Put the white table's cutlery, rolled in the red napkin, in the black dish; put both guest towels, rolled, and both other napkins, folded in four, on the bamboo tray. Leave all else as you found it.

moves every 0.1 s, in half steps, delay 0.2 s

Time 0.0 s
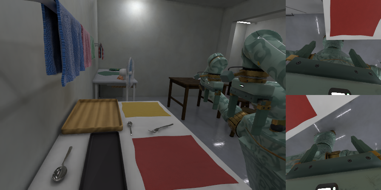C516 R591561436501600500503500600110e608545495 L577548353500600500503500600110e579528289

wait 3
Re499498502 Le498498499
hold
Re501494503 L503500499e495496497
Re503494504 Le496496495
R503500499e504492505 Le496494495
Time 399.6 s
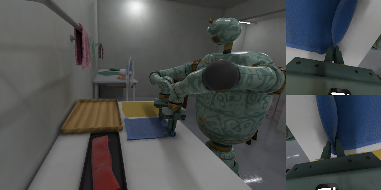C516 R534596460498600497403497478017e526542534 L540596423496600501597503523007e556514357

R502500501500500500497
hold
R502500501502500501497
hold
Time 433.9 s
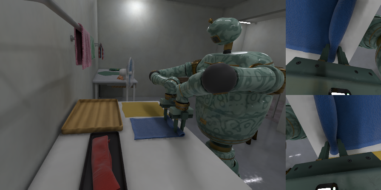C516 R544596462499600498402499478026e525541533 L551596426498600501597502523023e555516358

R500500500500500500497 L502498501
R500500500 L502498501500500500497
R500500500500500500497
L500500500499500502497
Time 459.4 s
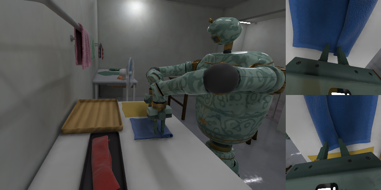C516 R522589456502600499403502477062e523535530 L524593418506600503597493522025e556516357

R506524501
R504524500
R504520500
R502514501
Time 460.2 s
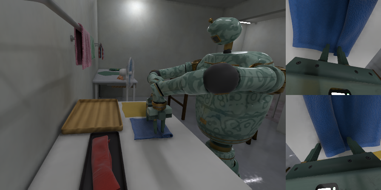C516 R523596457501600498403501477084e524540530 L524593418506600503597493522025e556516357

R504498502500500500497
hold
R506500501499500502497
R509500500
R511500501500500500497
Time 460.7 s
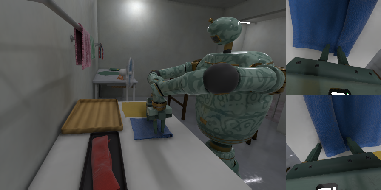C516 R524596457501600498403500477079e524540531 L524593418506600503597493522025e556516357

R510498503
R508498502500500500497
R508498502
R508500502500500500497
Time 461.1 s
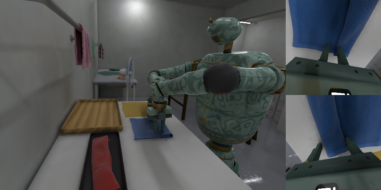C516 R526596457500600498403500477073e524540531 L524593418506600503597493522025e556516357

R506500501
R504500500500500500497
hold
R500498500500500500497
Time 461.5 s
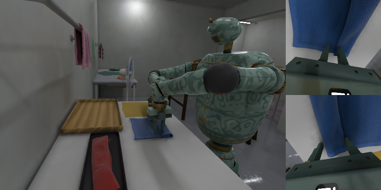C516 R527596458500600498403500478067e525540531 L524593418506600503597493522025e556516357

R500498500
R500498500500500500497
hold
R502500501500500500497
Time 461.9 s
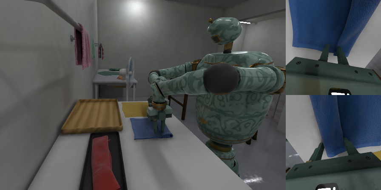C516 R527596457500600498403500478061e524540531 L524593418506600503597493522025e556516357

hold
R502500501500500500497
hold
R500498500500500500497
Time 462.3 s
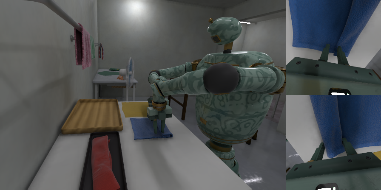C516 R527596458500600498403500478055e525540531 L524593418506600503597493522025e556516357

L502498501
R501498498500500500497 L502488501499500502500
L502480501
R502500501500500500497 L503476499499500502500
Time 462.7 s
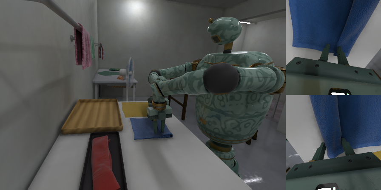C516 R527596458500600498403500478049e524540531 L524593418506600503597493522025e556515357

L503478499499500502500
R500500500500500500497 L502486501
hold
R502498501500500500497
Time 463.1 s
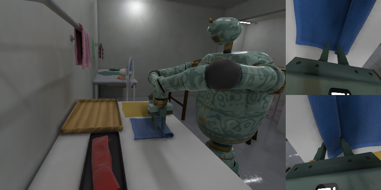C516 R527596458501600498403500478043e524540531 L524588418505600503597495522025e557512356

R502498501
hold
hold
L506498501499500502540
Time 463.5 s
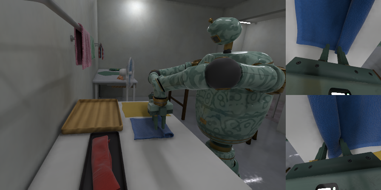C516 R527596458501600498403500478040e524540531 L524588418505600503597495522025e557512356

L512498502501500503540
R503500499500500500503 L519496503501500503539
L522496505
R500498500 L524498506498500504500
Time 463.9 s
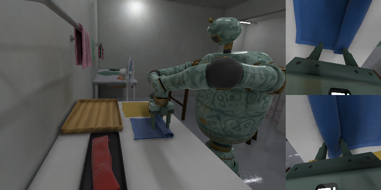C516 R527596457501600498403500478043e524540531 L527588418503600503597496522073e557511355

R500498500500500500497 L522500505
L522504505500500504500
L520510504
L517516502
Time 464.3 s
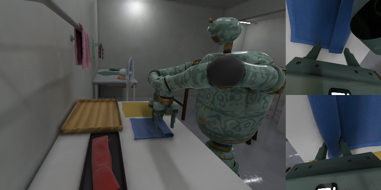C516 R527596457501600498403500478040e524540531 L531588419501600502597499522073e558510355

L512518502499500502500
L508522502
R502500501500500500503 L504524502
L502520501
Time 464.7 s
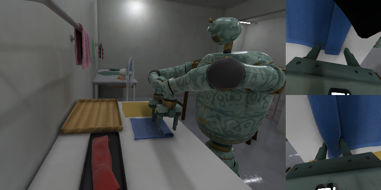C516 R527596457501600498403500478040e524540531 L534592420499600501597500522073e557513355

L500512500
R500498500500500500497 L502506501
hold
hold
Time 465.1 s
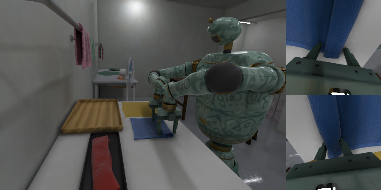C516 R527596457501600498403500478040e524540531 L534596420499600502597500522073e557515355

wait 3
R502500501502500501503 L501498498500500500497
hold
R500498500500500500500 L502500501500500500497
R500498500500500500497 L502500501
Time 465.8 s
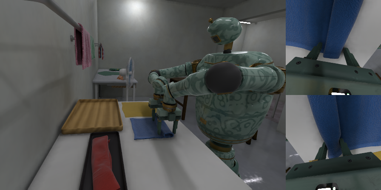C516 R527596458501600499403500478043e524540531 L534596420499600502597500522070e557515355

L502500501500500500497
hold
L500498500500500500497
hold
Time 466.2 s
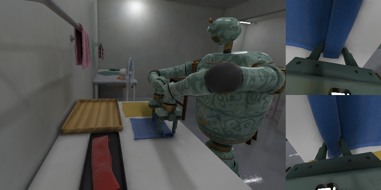C516 R527596458501600499403500478040e524539531 L534596420500600502597500522064e557515355

L500498500500500500497
R502500501500500500503
L502500501500500500497
hold
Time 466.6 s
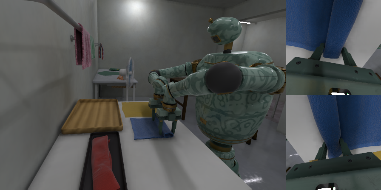C516 R527596457501600499403500478040e524540531 L534596420500600502597500522058e557515355

R500498500500500500497 L502500501500500500497
hold
L501498498500500500497
hold
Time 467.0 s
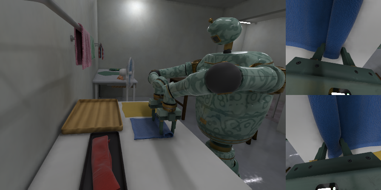C516 R527596458501600499403500478040e524539531 L534596420500600502597500522052e557515355

L500498500500500500497
hold
R503500499499500502503 L502500501500500500497
hold
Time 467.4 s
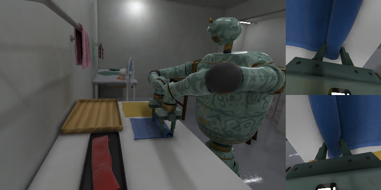C516 R527596458501600499403500478040e524539531 L534595420500600502597500522046e557515355

L502500501500500500497
R500500500501500498497
hold
R500498500
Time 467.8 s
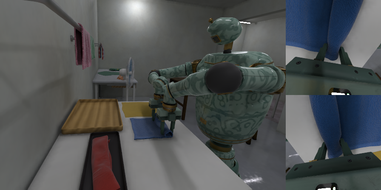C516 R527596457500600498403500478043e524540531 L534596420500600502597500522040e557515355

hold
L503498499
L504498500
R502500501499500502503
